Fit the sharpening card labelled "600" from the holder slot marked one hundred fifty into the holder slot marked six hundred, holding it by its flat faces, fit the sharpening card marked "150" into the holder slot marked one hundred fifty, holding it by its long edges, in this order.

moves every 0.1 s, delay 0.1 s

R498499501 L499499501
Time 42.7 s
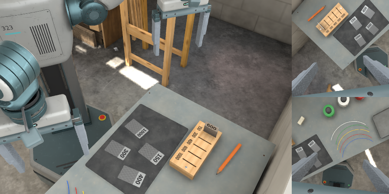C549 R447635323500600500405500470128e370583358 L522630413500600500405500469128e530568498

hold
L502500503500499500500
L508501505499497499500
L515504508498495499500
L522507512497492499500
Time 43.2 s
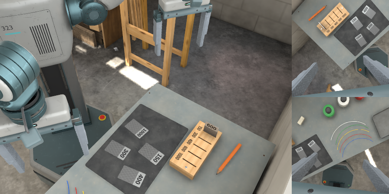C549 R447635323500600500405500470128e370583358 L524630414500600500405500468128e530569498

L528511515497490499500
L534515518497488498500
L538520519497487498500e516536521
L540525520496486498500e519544521
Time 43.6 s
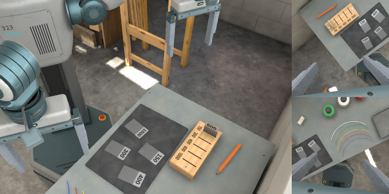C549 R447635323500600500405500470128e371583359 L534634418501600496410499457128e534576505

L541531519496485499500e520550520
L540537517497484499500e520555517
L537542513497484499500e519558512
L534547508498484499500e519562506
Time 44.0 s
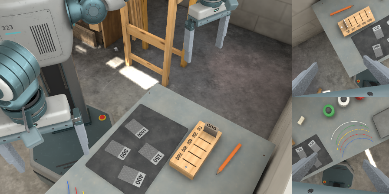C549 R447635323500600500405500470128e370583358 L547645424502600492418497442128e540592512

L529550501498485499500e518563499
L524552494498487499500e517565492
L518552486498488498500e516566484
L512551479498490498500e515563476
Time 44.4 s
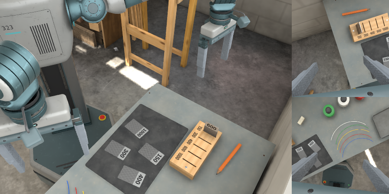C549 R447635323500600500405500470128e370583358 L556659425504599490428496431128e546612514

L506547472499491497500e513563468
L501543466499493496500e511559463
L496536460498494495500e508554458
L493530457498496495500e506544455
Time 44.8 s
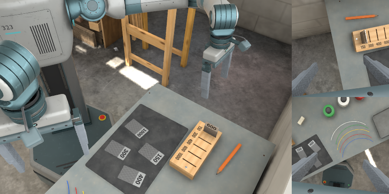C549 R447635323500600500405500470128e370583358 L560677415508599489436496423128e550632505

L490523455497497495500e503539454
L489517456497497494500e501532454
L488512458497498494500e500524457
L487508462497499494500e499518461
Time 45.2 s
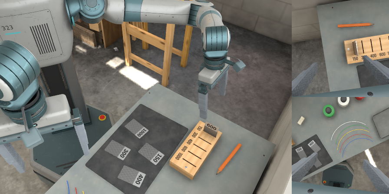C549 R447635323500600500405500470128e370583358 L557685400514598487439498421128e551645491

L488504467498499495500e499513466
L490501474498499496500
L492500481498500497500
L494499488
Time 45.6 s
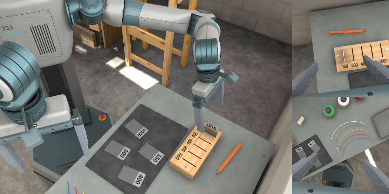C549 R447635323500600500405500470128e370583358 L554687389519597485440500420128e551650479

hold
hold
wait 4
L498497501
hold
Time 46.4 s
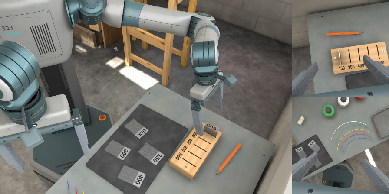C549 R447635323500600500405500470128e370583359 L553687387520597484440499420128e551651477

hold
L498498501
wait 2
L501510499500499499460
L503521498500499499460
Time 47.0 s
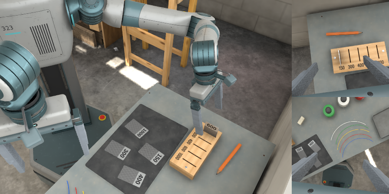C549 R447635323500600500405500470128e370583358 L553687387520597484440499420128e551651477

L505532496500499499460
L506535496
L505530496
L504521497500500500460
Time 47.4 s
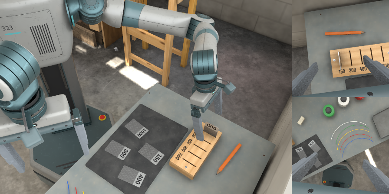C549 R447635323500600500405500470128e370583358 L554696386521597485441500420126e550654477

L502511499500501500460
L500504500500500500460
L499500501500500499460
L499499501500500499467
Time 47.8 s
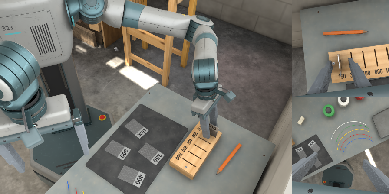C549 R447635323500600500405500470128e370583358 L556702385521597485440500420046e550656478

hold
hold
hold
hold
L499498500500500500497
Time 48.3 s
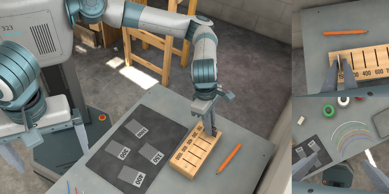C549 R447635323500600500405500470128e370583358 L556702385521597485440501420013e550656478

hold
L499498500499500500497
hold
L499499501500500500497
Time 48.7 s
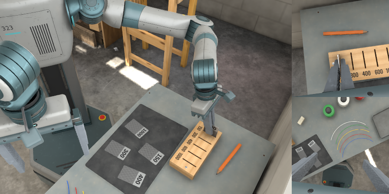C549 R447635323500600500405500470128e370583358 L556702385521597485440500420004e550656478

hold
hold
hold
L499487501
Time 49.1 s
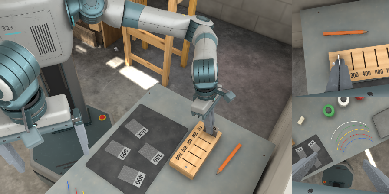C549 R447635323500600500405500470128e370583358 L556702385521597485440500420001e550656478

L498476500
L496464496499500500500
L490463490
L479471474e497497463
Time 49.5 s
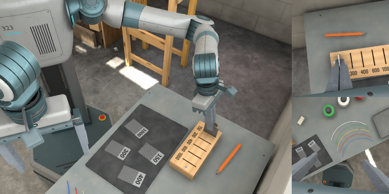C549 R447635323500600500405500470128e370583358 L556695385521596485440500420001e550654476

L468483460e494499450
L462493450e492495443
L461500450e491493447
L470507462e493492462
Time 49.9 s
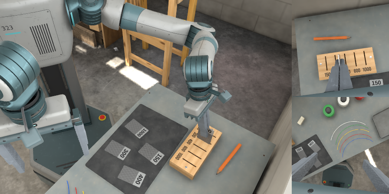C549 R447635323500600500405500470128e370583358 L548690374521597484440500420001e549654463

L480513476e495497478
L490512490
hold
L498502500
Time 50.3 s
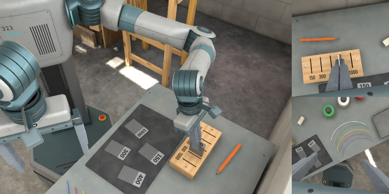C549 R447635323500600500405500470128e370583359 L540693364521597485440500420001e547652453

hold
hold
hold
L499501501
L499504501
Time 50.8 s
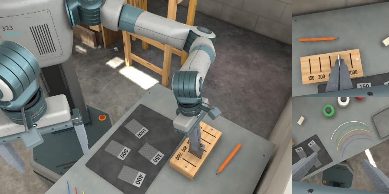C549 R447635323500600500405500470128e370583359 L540694363521596484440500420001e547652453

L499506501
L499507500
L499509500
L499512501
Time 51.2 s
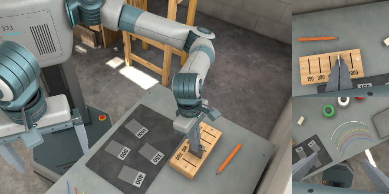C549 R447635323500600500405500470128e370583359 L540696364521596484440500420001e547653453

L499514501
L499514501
L499510501
hold
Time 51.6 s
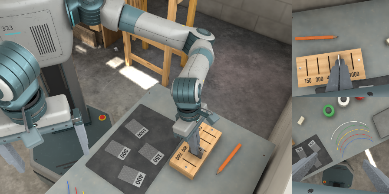C549 R447635323500600500405500470128e370583359 L540701364521597484440500420001e547655454

hold
hold
hold
L498500500500500500518
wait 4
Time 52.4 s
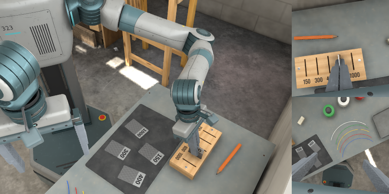C549 R447635323500600500405500470128e370583359 L540702364521596484440500420001e547655454

L499500501
hold
hold
hold
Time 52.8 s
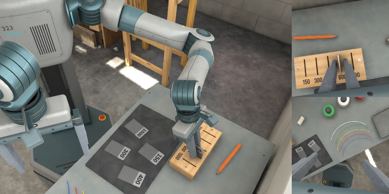C549 R447636323500600500405500470128e370583359 L540702363521596484440500420018e547655455

hold
L491496506500500500503
L482493513500500500507
L469489522
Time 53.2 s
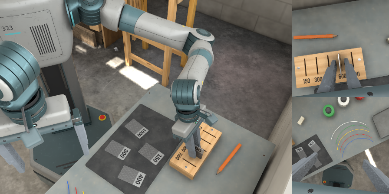C549 R447635323500600500405500470128e370583359 L539702364521596484440500420025e547655455

L458487527501500501519
L447492521504501505500e498500492
L441500511507502509519e495497479
L437508500510503513500e492493467
